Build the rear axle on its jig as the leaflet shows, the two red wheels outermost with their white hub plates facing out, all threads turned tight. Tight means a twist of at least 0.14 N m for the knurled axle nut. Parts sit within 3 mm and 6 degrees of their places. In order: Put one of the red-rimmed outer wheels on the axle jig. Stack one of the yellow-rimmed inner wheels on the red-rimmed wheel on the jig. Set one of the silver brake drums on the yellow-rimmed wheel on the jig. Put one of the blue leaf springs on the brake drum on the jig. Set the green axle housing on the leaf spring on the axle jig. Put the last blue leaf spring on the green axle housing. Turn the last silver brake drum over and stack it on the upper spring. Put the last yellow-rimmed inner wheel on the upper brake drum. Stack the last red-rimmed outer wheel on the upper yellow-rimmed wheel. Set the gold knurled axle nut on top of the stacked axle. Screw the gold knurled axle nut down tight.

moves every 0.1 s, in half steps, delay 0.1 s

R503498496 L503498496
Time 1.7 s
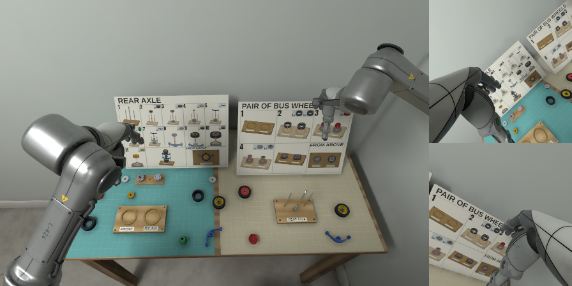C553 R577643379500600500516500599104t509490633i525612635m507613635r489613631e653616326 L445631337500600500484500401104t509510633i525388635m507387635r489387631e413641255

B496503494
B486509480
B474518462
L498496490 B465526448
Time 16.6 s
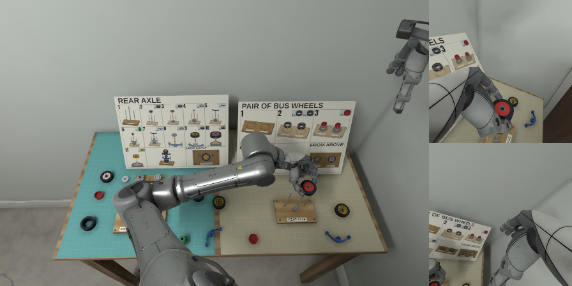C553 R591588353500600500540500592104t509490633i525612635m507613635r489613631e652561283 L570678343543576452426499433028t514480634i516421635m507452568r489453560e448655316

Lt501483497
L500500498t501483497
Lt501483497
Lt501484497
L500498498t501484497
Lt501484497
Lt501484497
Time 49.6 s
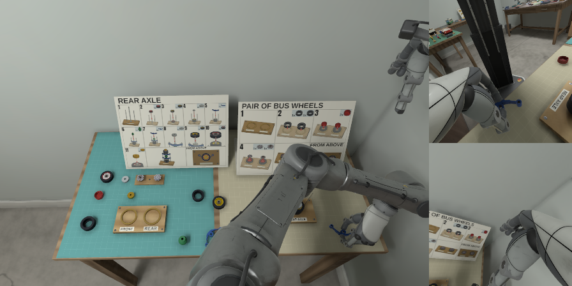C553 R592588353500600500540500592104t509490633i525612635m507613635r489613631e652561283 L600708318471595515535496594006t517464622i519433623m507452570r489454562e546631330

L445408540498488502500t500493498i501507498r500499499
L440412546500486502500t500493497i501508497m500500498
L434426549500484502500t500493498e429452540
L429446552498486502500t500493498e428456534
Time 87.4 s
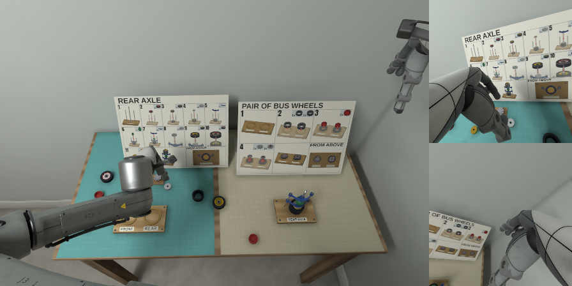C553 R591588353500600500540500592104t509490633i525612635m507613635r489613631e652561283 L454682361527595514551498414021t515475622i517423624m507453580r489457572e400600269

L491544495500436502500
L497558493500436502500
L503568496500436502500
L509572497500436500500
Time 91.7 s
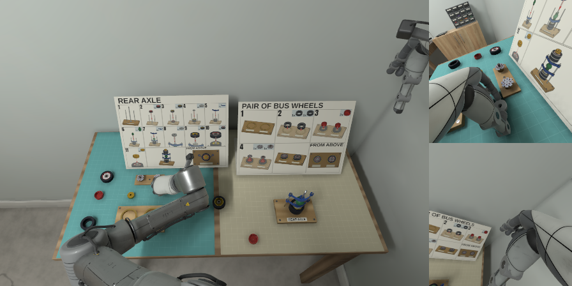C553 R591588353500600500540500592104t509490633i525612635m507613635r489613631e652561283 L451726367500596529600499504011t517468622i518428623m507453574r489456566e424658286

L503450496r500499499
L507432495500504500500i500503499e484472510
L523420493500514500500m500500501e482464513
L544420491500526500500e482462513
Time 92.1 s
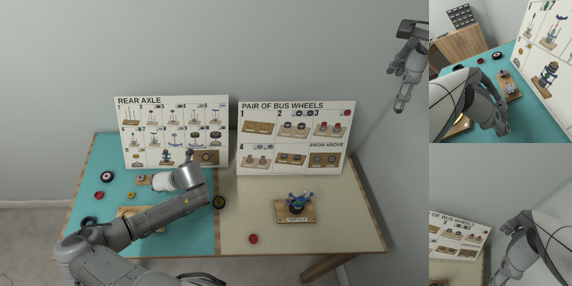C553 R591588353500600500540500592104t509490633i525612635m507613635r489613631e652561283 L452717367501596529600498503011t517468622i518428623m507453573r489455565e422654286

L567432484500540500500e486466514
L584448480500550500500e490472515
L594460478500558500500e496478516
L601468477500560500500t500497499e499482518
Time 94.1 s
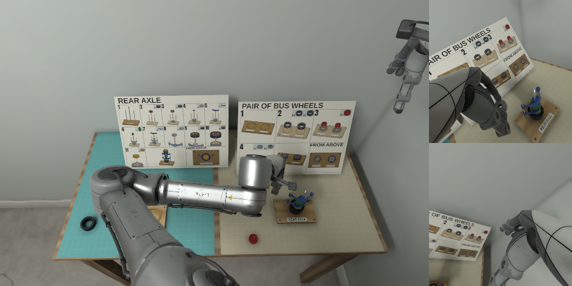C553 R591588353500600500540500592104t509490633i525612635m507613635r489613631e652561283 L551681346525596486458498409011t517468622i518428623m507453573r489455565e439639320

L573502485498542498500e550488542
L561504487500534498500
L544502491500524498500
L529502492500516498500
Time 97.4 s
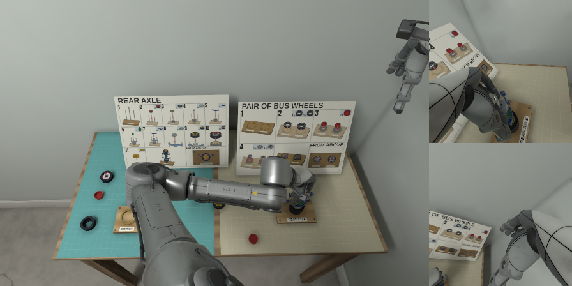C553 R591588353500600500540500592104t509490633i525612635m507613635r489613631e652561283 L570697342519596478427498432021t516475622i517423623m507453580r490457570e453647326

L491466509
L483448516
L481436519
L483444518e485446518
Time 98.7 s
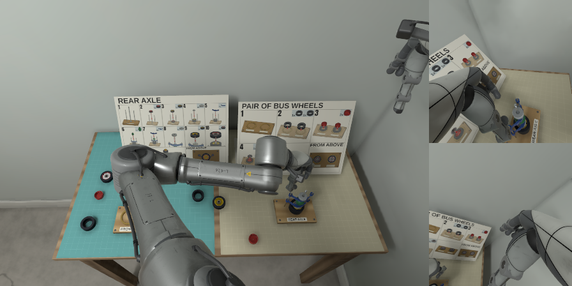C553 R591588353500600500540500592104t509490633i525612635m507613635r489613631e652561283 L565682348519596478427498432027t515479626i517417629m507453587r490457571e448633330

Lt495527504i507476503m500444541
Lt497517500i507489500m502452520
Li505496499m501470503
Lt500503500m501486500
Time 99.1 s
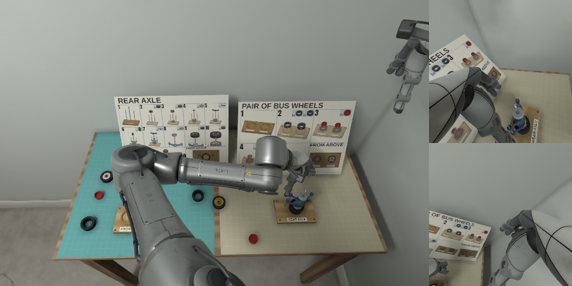C553 R591588353500600500540500592104t509490633i525612635m507613635r489613631e652561283 L565682348519596478427498432099t509508633i525389635m506398636r490457571e448633330

hold
L494500497500506500500t501496500i500501500m500507500
L484502498502512500500t501492501i500505500m500511500
L468506499504524503500t502490501i500507500m500511500
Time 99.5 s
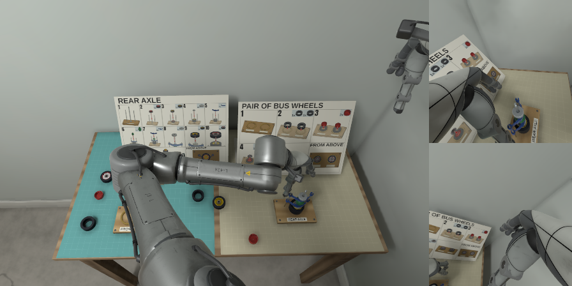C553 R591588353500600500540500592104t509490633i525612635m507613635r489613631e652561283 L564682348518596477425499434098t509507634i526392636m507393635r490457571e448633330

L451510501505538505500t502490500i500505499m500509500
L437512501508548503500t502490500i500503498m500509500
L427514501508556503500t502491500i500504499m500511500
L421516500510560503500t502491500i500507499m500505500
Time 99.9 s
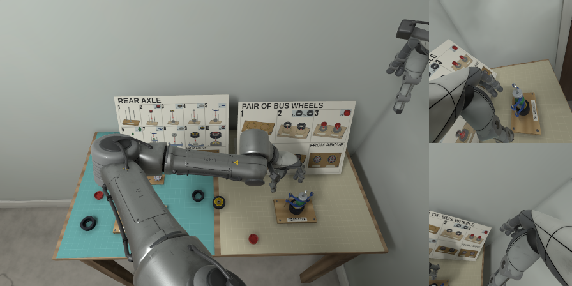C553 R591588353500600500540500592104t509490633i525612635m507613635r489613631e652561283 L553685348509597478409499459075t511494634i525400636m507405635r490457571e441622329

L419516502510560503500t501497500i500509500m500505500
L419516502510560502500t500497500i500510500
L419516500510562502500t500498500i500505500
L421516498508562499500t500499500i500500499
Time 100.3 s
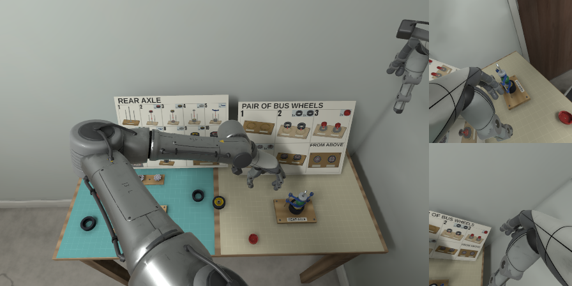C553 R591588353500600500540500592104t509490633i525612635m507613635r489613631e652561283 L535690349500599484400500501061t512488634i525411636m507411636r490457571e436609327

L423518498508562499500t500495500i500501500m500503500r500500498
L423524498509562497500t500499500m500501500r499500500
L425530499507562497500t500496500i500503501m500502500r500500499
L432534498507560497500t500501500i500501500m500499500r500500501
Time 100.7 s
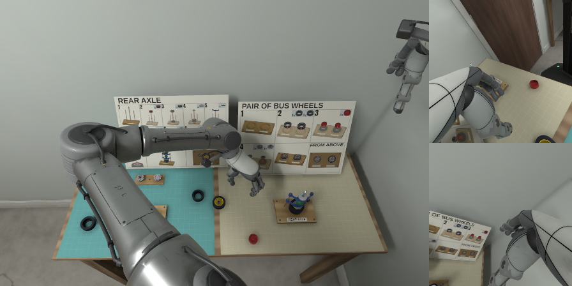C553 R591588353500600500540500592104t509490633i525612635m507613635r489613631e652561283 L518694350497600493411500545056t513485634i525412635m507413636r489457570e433608325

L438540499507558497500
L448540498505552497500
L460538498505542497500
L470530497502532498500
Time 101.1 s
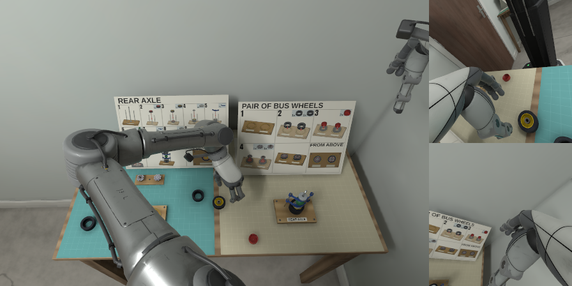C553 R591588353500600500540500592104t509490633i525612635m507613635r489613631e652561283 L506703351499600498435501576057t513486634i525413635m507413636r489457571e432612324

L480522497502522498500
L490512497502514500500
hold
hold
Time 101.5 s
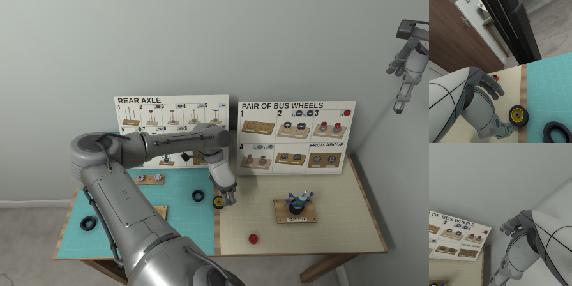C553 R591588353500600500540500592104t509490633i525612635m507613635r489613631e652561283 L502707350500600500446500584057t513486634i525413635m507413636r489457571e433616324

hold
L499514496
L497530495e511518506
L495540495e513522506
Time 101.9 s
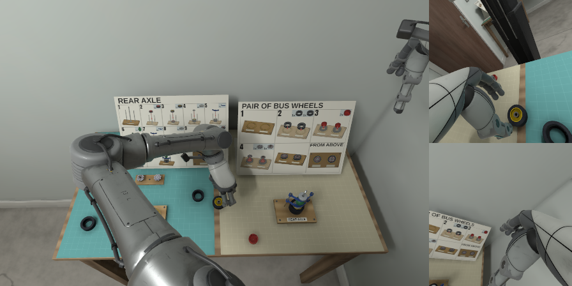C553 R591588353500600500540500592104t509490633i525612635m507613635r489613631e652561283 L502710350500600500446500584057t513486634i525413635m507413636r489457571e434616325

L497544495
L497540495
L497532493
L499524496
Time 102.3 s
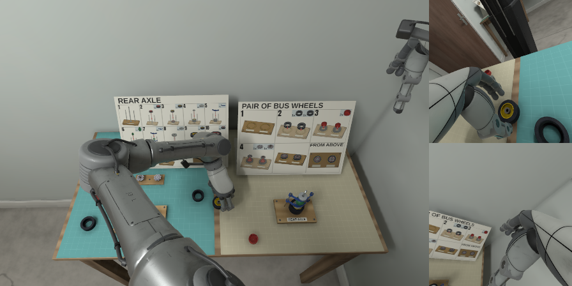C553 R591588353500600500540500592104t509490633i525612635m507613635r489613631e652561283 L501719350500600500446500584057t513486634i525413635m507413636r489457571e436621325

L501520496t500498500i500502500m500502500
L501512496t501495500i500505500m500506500
L501506496t501492500i500508500m500509500
Lt501495500i500505500m500505500
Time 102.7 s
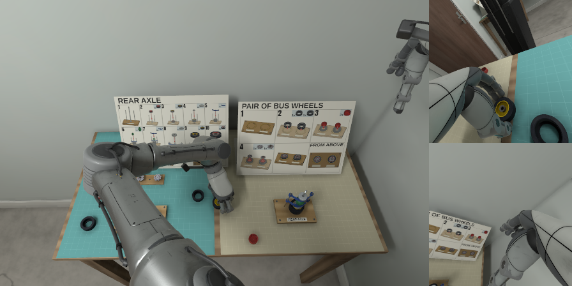C553 R591588353500600500540500592104t509490633i525612635m507613635r489613631e652561283 L501723350500600500446500584051t513483634i525416635m507416636r489457571e437624325

Lt501496500i500505500m500505500
Lt500498500i500501500m500502500
Lt500492499i500504500m500505499r500500498
L500496498t501485497i499506499m500507498r500500497
L500484498t501484497i499507499r500500497
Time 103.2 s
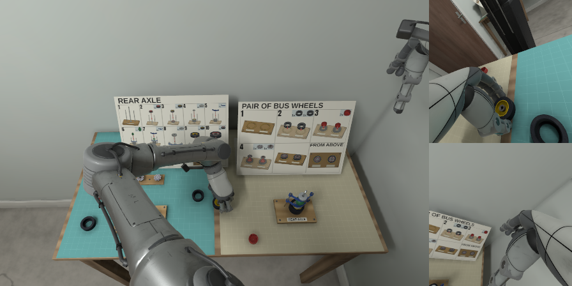C553 R591588353500600500540500592104t509490633i525612635m507613635r489613631e652561283 L501723350500600500446500584044t514480634i526420636m507420636r489457570e437624325

L502470498t501483497i499509498m500510497r500500497
L504448499t501484497r500500497
L509428497t501484497r500500497
L527412494t501483497r500500497e498454510
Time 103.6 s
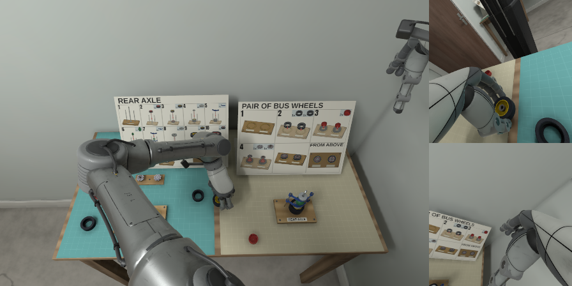C553 R591588353500600500540500592104t509490633i525612635m507613635r489613631e652561283 L501715350500600500446500584042t514479634i526421635m507421635r489457566e435621325

L548408491t501483497r500499497
L568416490t501483497r500499497
L585430489t501483497
L595440488t501483497r500499498
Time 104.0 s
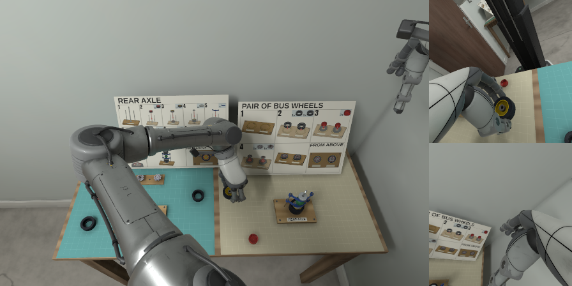C553 R591588353500600500540500592104t509490633i525612635m507613635r489613631e652561283 L512697348500600500446500584042t514479634i526421635m507421635r489456562e435612327

L597446488t501483497
L599448487t501483497r500499499e559500539
L599448485t501483497r500498499
L599448485t501483497
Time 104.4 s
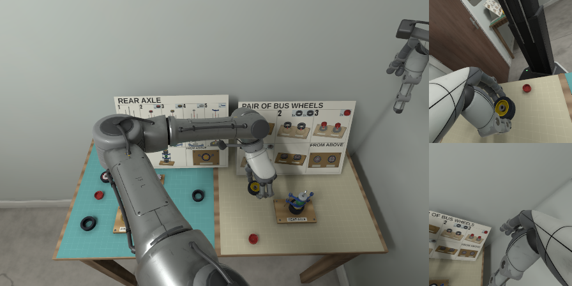C553 R591588353500600500540500592104t509490633i525612635m507613635r489613631e652561283 L533686346499600500446500584042t514479634i526421635m507421635r489455561e445612334

L599452485t501483497
L597466487t501483497
L595480486t501483497e576510530
L589492487t501483497e575510526
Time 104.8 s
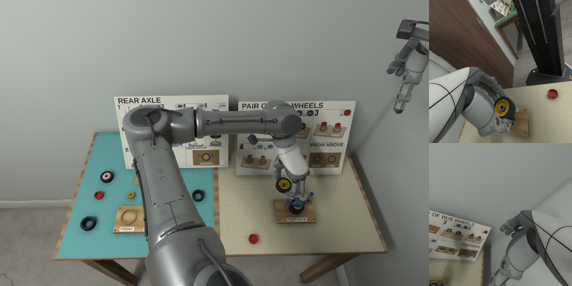C553 R591588353500600500540500592104t509490633i525612635m507613635r489613631e652561283 L554678344499600500446500584042t514479634i526421635m507421635r489453560e460613342

L578500490t501483497e568516518
L560504491t501483497e555516512
L540504492t501483497e537510508
L519502495t501483497
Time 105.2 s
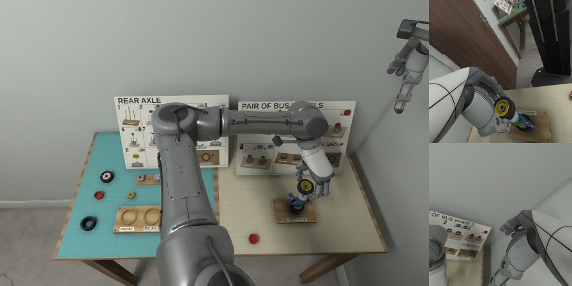C553 R592589353500600500540500592104t509490633i525612635m507613635r489613631e652561283 L569678343499600499446500584042t514479634i526421635m507421635r489453560e474615346

Lt501483497
L501498496500500498500t501483497
Lt501483497
L500500498t501483497
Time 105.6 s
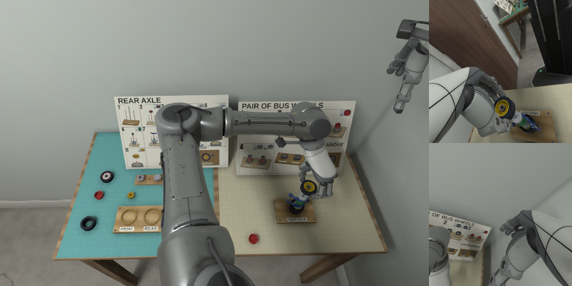C553 R591588353500600500540500592104t509490633i525612635m507613635r489613631e651561283 L570678342500600500446500584042t514479634i526421635m507421635r489453560e476615346

L498508498t501483497
L498516498t501483497
L500520498t501483497
L500522498t501483497
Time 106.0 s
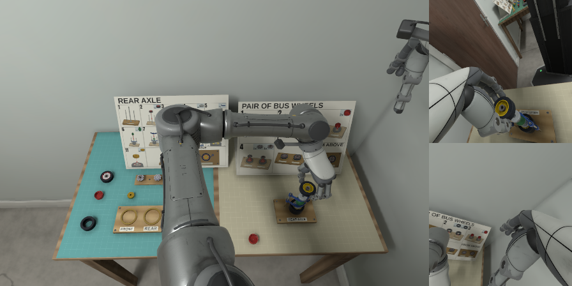C553 R591588353500600500540500592104t509490633i525612635m507613635r489613631e652561283 L570681342500600500446501584042t514479634i526421635m507421635r489453560e476617346

L500532498t501483497
L501540496t501483497
L501538496t501483497
L501528496t501487498i499506499m499507498
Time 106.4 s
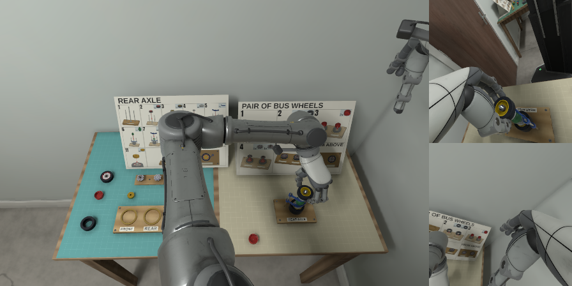C553 R591588353500600500540500592104t509490633i525612635m507613635r489613631e652561283 L570688342500600499446501584042t514479634i526421635m507421635r489453560e477621345

L500516498t500496500i500502500m500502500
Lt500501500i500499500m500499500
hold
Li500499500m500499500
Lt500501500i500499500m500499500
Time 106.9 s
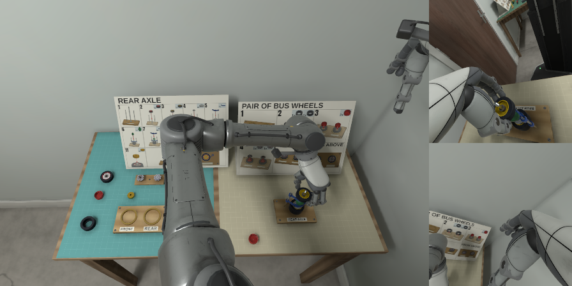C553 R591588353500600500540500592104t509490633i525612635m507613635r489613631e652561283 L570691342500600500446500584046t513481634i526420635m507419636r489453560e477623345

Lt500503500i500497500m500497500
Lt499506500i500493500m500493500r500501503
Lr500503506
Lt500503500r500503507
L501496496r500502507
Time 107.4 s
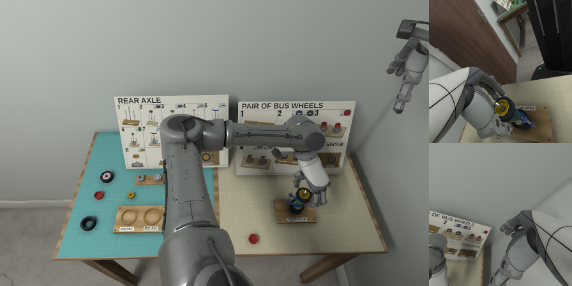C553 R591588353500600500540500592104t509490633i525612635m507613635r489613631e652561283 L570691342500600500446500584057t512486634i526413635m507413636r489455564e477623345

L501486496r500501505
L500472498
L500456498t500499500r500500502
L501448496e503466509
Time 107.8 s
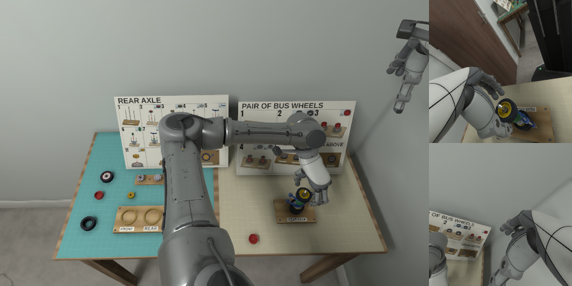C553 R591588353500600500540500592104t509490633i525612635m507613635r489613631e652561283 L570688342500600500446500584058t512487634i526413635m507412636r489457570e477622345

L501452496e503472507
L502466498e505482505
L500482498e508492503
Le506502501
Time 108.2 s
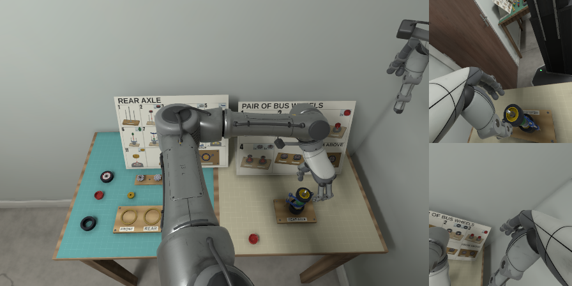C553 R591588353500600500540500592104t509490633i525612635m507613635r489613631e651561283 L570679342500600500446500584058t513486634i526412635m507412636r489457571e476616346

L501498496
hold
hold
L505498495500502500500
L512496490500506500500e515534496
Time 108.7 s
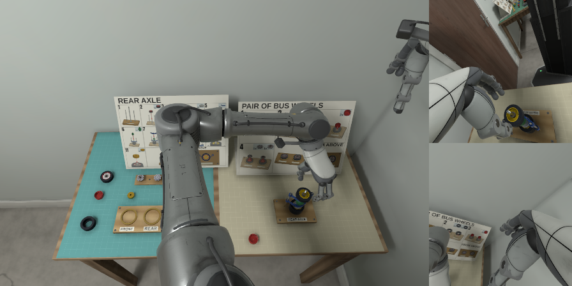C553 R591588353500600500540500592104t509490633i525612635m507613635r489613631e652561283 L570679342500600500446500584058t513486634i526412635m507412636r489457571e476616346

L519494485502508500500e524562491
L521494483502508500500e529588482
L516494488502506498500e533604473
L507496497e532612462
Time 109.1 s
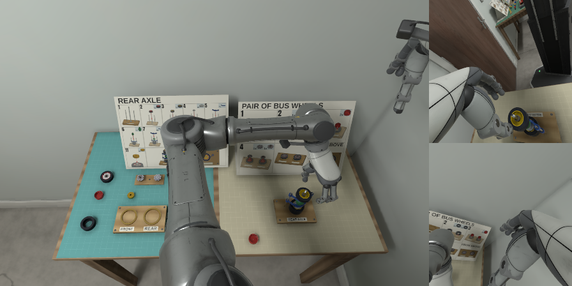C553 R591588353500600500540500592104t509490633i525612635m507613635r489613631e651561283 L573678340501600500451500587058t513486634i526412635m507412636r489457571e479627344

L495500503502496500500e531610454
L484504510500492502500e526598451
L478506511499490504500e520576459
L483506507499492504500e514546472
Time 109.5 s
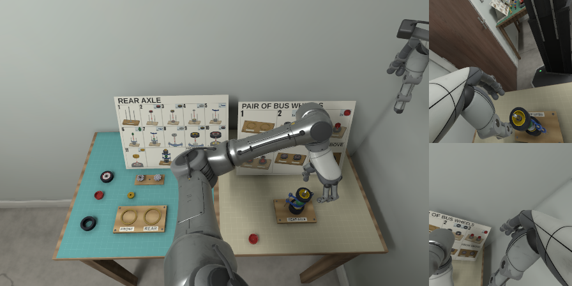C553 R591588353500600500540500592104t509490633i525612635m507613635r489613631e652561283 L573678341502600500449501586058t513486634i526412635m507412636r489457571e484649335

Le510520487
L498500498
hold
hold
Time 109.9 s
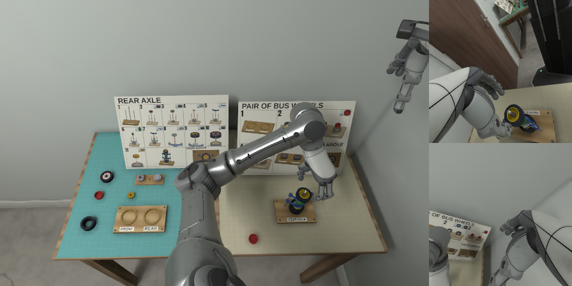C553 R591588353500600500540500592104t509490633i525612635m507613635r489613631e652561283 L570679342500600500446500584058t513486634i526412635m507412636r489457571e485656331

L486496500500492500500e477486507
L467496505500482500500e446478506
L438494509500472500500e420486492
L417494512500462500500
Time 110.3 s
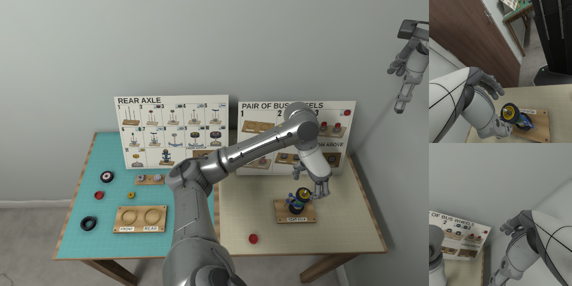C553 R592588353500600500540500592104t509490633i525612635m507613635r489613631e651561283 L565679343500600500439500579058t513486634i526412635m507412636r489457571e480653332

L401494515500452500500
L394494518500448500500
L390492520500448500500
L390492518500448500500
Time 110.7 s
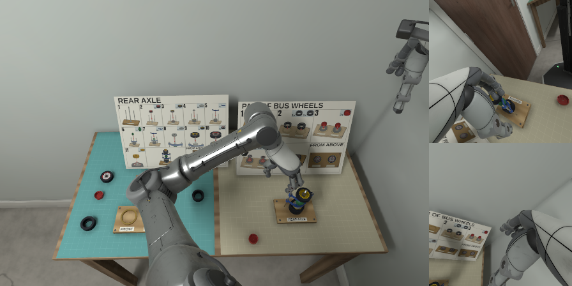C553 R591588353500600500540500592104t509490633i525612635m507613635r489613631e652561283 L544678347500600500415500553058t513486634i526412635m507412636r489457571e456653323

L392492518500448500500e403488431
L392492518500448502500e412488426
L392494518500448502500
L392496520500446502500
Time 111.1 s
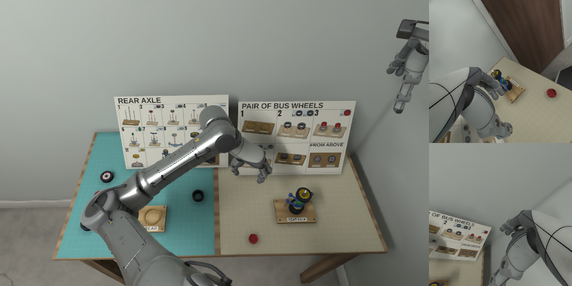C553 R591588353500600500540500592104t509490633i525612635m507613635r489613631e652561283 L520676352500600500401500517058t513486634i526412635m507412636r489457571e434650308

L392498520500446500500
L390502520500446500500e445490421
L392510518500446502500e457500421
L394516518500446502500e467504424
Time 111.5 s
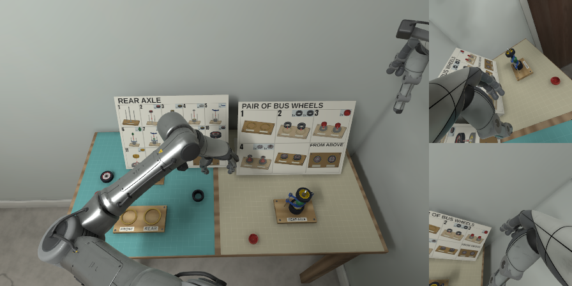C553 R591588353500600500540500592104t509490633i525612635m507613635r489613631e652561283 L497676356501600500403501477058t513486634i526412635m507412636r489457571e419646290

L394522518502448502500e477510428
L394528516502448502500
L396532517500446502500
L396532519500446502500
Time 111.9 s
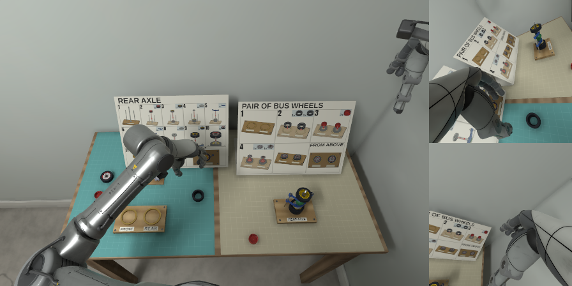C553 R591588353500600500540500592104t509490633i525612635m507613635r489613631e652561283 L474681361501600500419501442058t513486634i526412635m507412636r489457571e413648273

L396532519500448502500
L396532519502448502500
L396532519501446504500e515534468
L396534517500446502500
